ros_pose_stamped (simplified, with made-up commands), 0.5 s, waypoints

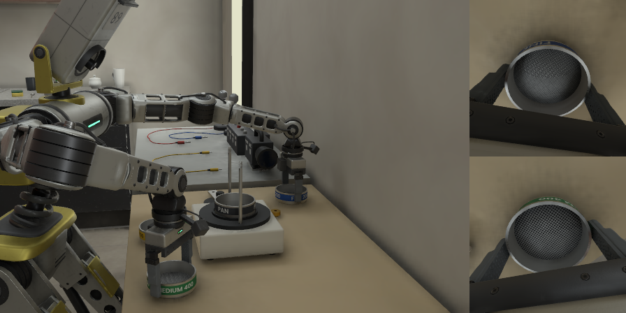R 334 -201 805, 0 0 -100, -34 -94 0, 110. L 601 353 805, 0 -1 -100, 33 -95 1, 101. Base. Camera 537 -1068 1298, -8 96 -26, 100 8 0
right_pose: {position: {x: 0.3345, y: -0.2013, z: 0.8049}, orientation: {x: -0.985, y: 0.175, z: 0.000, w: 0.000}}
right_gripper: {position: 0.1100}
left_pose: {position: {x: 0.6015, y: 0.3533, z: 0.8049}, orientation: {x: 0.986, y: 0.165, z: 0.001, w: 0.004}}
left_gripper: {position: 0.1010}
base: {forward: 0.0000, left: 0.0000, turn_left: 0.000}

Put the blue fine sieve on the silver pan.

right_pose: {position: {x: 0.3344, y: -0.2015, z: 0.8052}, orientation: {x: -0.985, y: 0.175, z: -0.001, w: 0.000}}
left_pose: {position: {x: 0.5836, y: 0.3169, z: 0.8789}, orientation: {x: 0.978, y: 0.210, z: 0.002, w: 0.004}}
left_gripper: {position: 0.0910}
base: {forward: -0.0001, left: 0.0000, turn_left: 0.000}
